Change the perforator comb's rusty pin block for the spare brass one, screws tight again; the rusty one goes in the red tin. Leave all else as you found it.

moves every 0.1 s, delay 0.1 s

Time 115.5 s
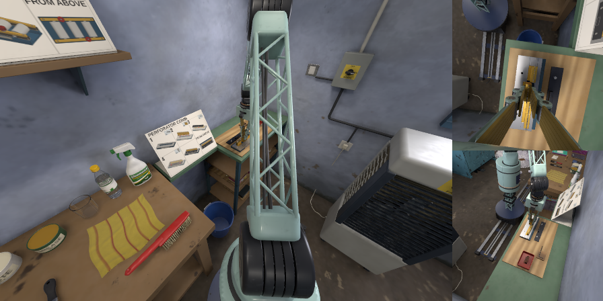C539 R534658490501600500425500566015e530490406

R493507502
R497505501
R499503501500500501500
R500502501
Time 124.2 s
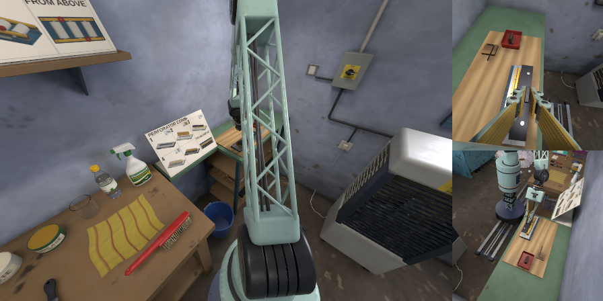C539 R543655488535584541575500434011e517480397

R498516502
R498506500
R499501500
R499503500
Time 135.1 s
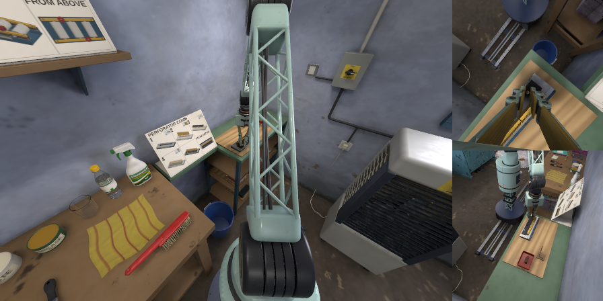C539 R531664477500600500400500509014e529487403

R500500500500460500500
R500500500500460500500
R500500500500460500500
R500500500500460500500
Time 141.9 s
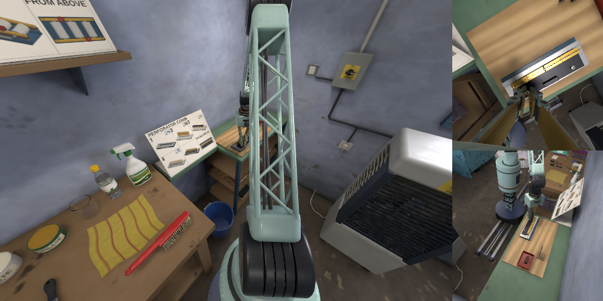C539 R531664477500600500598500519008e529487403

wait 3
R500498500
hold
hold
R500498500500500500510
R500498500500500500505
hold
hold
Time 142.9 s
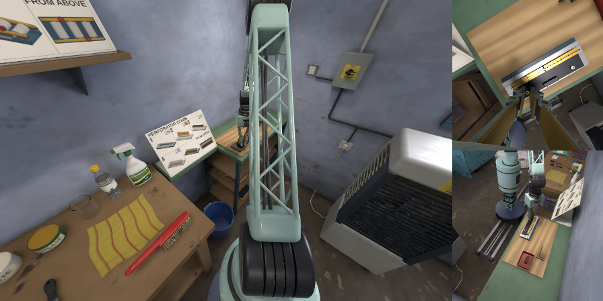C539 R531663477500600500598500520016e529487403

R500501500500492500500
R500501500500476500500
R500500500500464500500
R500500500500460500500
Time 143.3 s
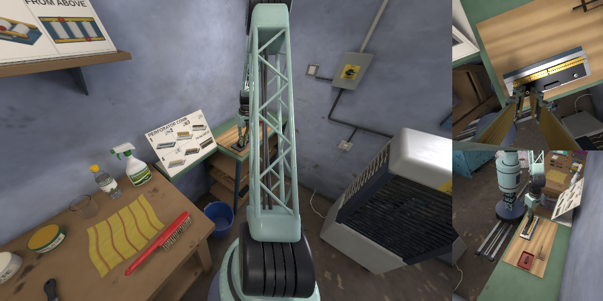C539 R531663477500600500591500542014e529487403

R500500500500459500500
R500500500500459500500
R500500499500460500500
R500500499500460500500
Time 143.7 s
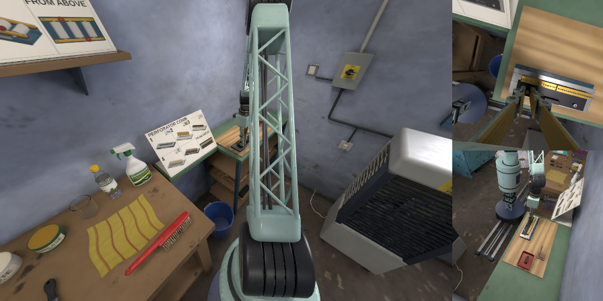C539 R531663477500600500549500587014e529487403

R500500500500460500500
R500500500500460500500
R500500500499460500500
R500500500500460500500
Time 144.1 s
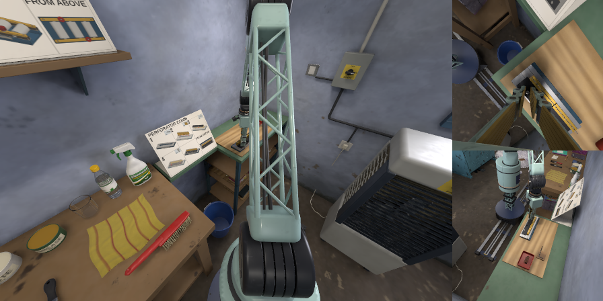C539 R531663476500600500489500599014e529486403

R500500501500460500500
R500500500500460500500
R500501500500460500500
R500500500500460500500
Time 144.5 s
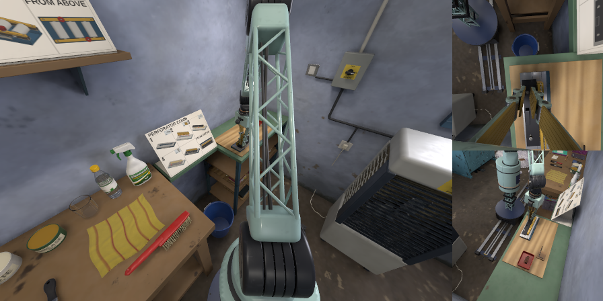C539 R531663477500600500434500575014e529487403

R500499500500460500500
R500500500500460500500
R500500500500460500500
R500500500500460500500
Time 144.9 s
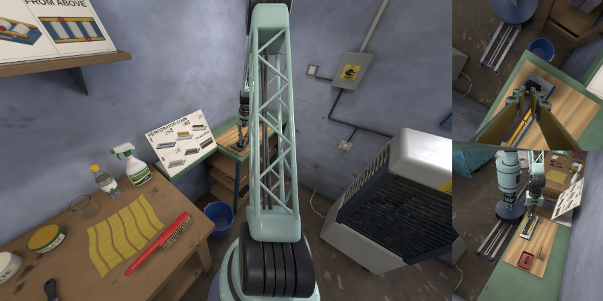C539 R531663477500600500403500523014e529487403

R500500500500460500500
R500500500500460500500
R500500500500460500500
R500500500500460500500
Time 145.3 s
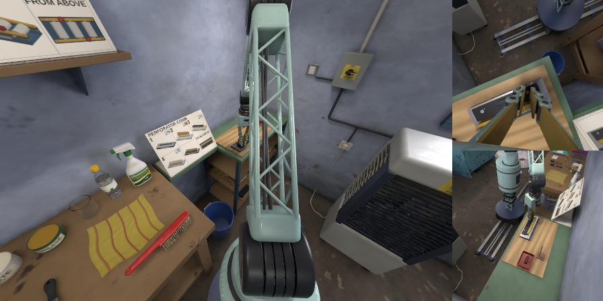C539 R531663477500600500407500462014e529487403

R500500500500459500500
R500500500500459500500
R500500500500460500500
R500500500500460500500
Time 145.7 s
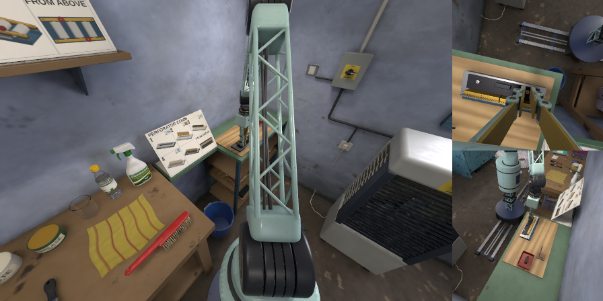C539 R531663477500600500447500415014e529487403

R500500500500460500500
R500500500500460500500
R500500500500460500500
R500500500500460500500
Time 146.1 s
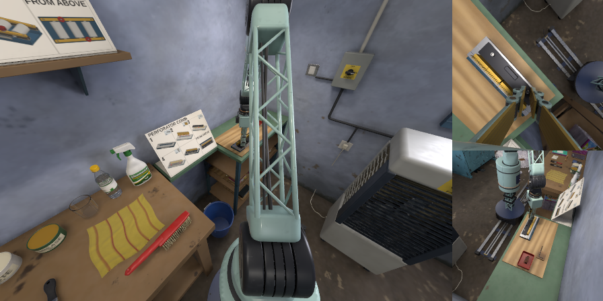C539 R531663477500600500506500400014e529487403

R500500500500460500500
R500500500500460500500
R500500500500460500500
R500500500500460500500
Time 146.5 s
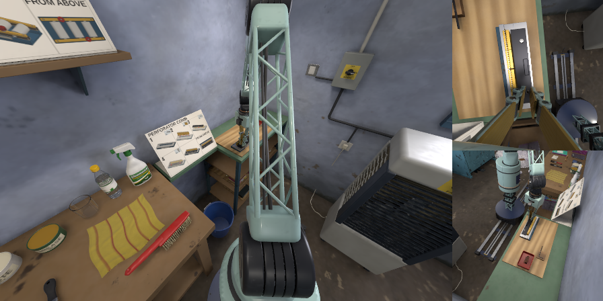C539 R531663477500600500563500422014e529487403

R500500500500460500500
R500500500500461500500
R500500500500472500500
hold
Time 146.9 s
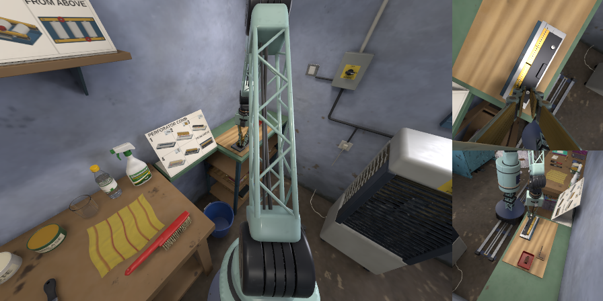C539 R531663477500600500595500470014e528487403

R501500500500498500500
hold
R500500500
hold
hold
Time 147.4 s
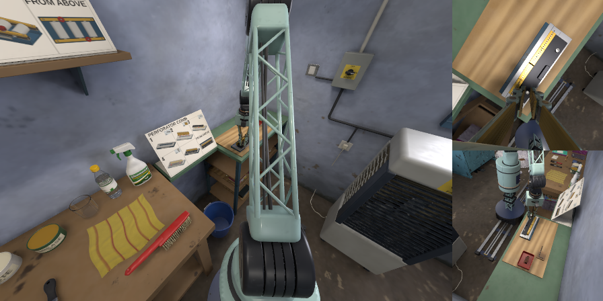C539 R531663477500600500597500475014e529487403

hold
R500501500
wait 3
R500500500500500500486
hold
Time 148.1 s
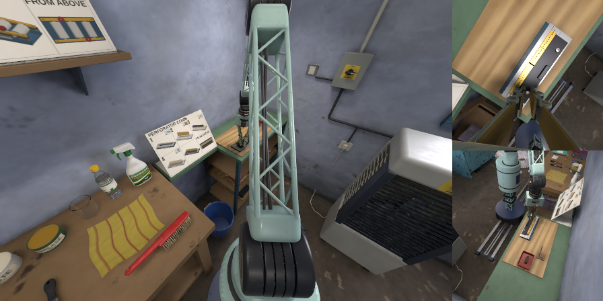C539 R531664477500600500597500475014e529487403

hold
hold
R500500500500505500500
R500500500500521500500
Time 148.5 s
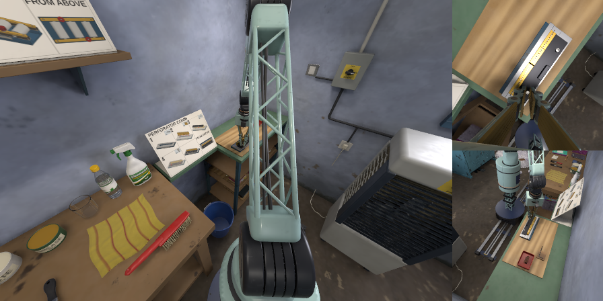C539 R531664477500600500597500475009e529487403

R500500500500535500500
R500500500500540500500
R500500500500540500500
R500500500500540500500
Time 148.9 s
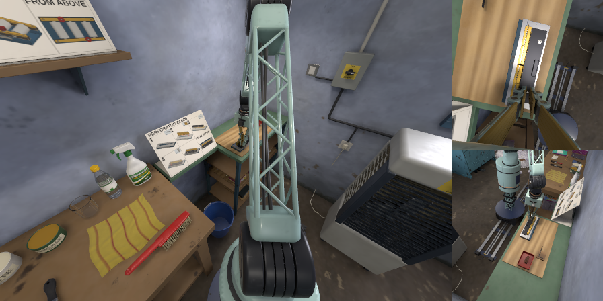C539 R531664477500600500576499435008e529487403

R500500500500540500500
R500500500500540500500
R500500500500540500500
R500500500500540500500
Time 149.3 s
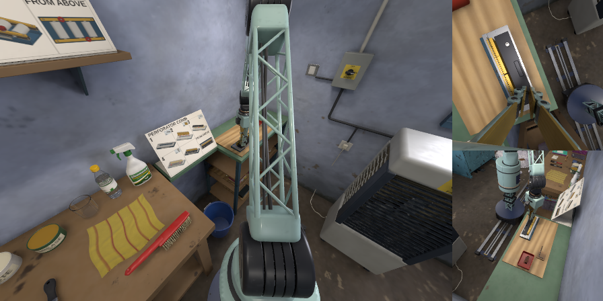C539 R531664477500600500525499403008e529487403

R500500500501540500500
R500500500501540500500
R500500500500540500500
R500500500499540500500
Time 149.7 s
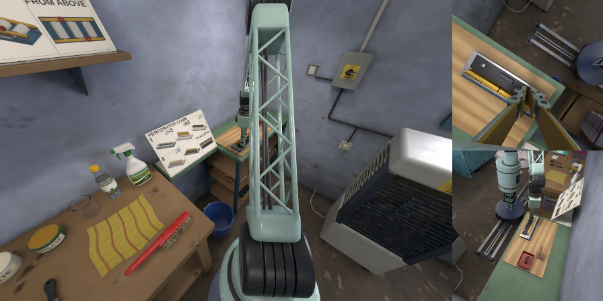C539 R531664477500600501464501407008e529487403

R500500500500540500500
R500500500501540500500
R500500500500540500500
R500500500499540500500
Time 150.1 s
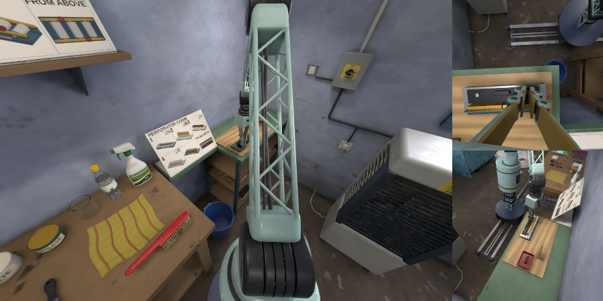C539 R531664477500600501417501444008e529487403

R500500500500540500500
R500500500501540500500
R500500500501540500500
R500499500500540501500
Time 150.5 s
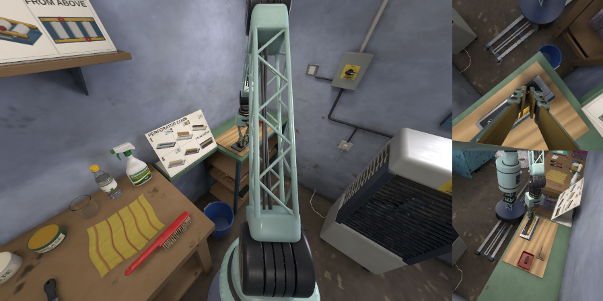C539 R531664477501600500400500503008e529487403

R500499500500541501500
R500499500500541500500
R500499500500540500500
R500499500500540500500
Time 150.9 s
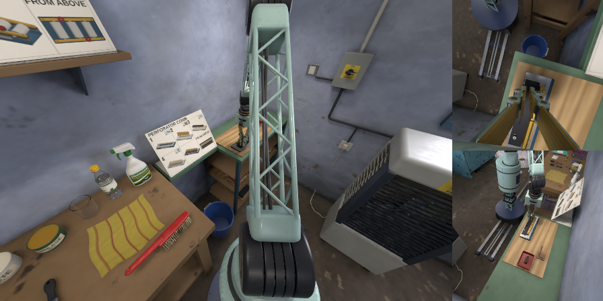C539 R531664477500600500421500561008e529487403

R500499500500540501500
R500499500500540500500
R500499500500540500500
R500499500500540500500
